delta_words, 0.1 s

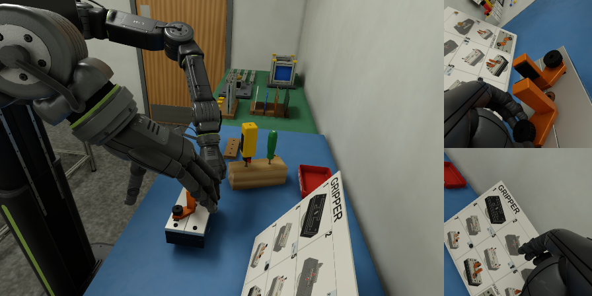R -59 222 248, 0 100 0, 100 0 10, 81, tips 13 -10 103, 18 89 104, 3 90 105, -11 90 102, -24 88 86. L -26 459 554, 0 100 1, -24 -1 97, 21, tips 12 -24 104, 20 -58 105, 6 -57 104, -8 -34 52, -17 -33 47. Base. Camera 570, 1 51 86, 100 -3 0

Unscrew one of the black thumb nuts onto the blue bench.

R right 0t500500500i500500500m500500500r500500500l500500500 L left 2 ccw 17 close 15t502487496i499506498m499506499r500500498l500500498 B500500500
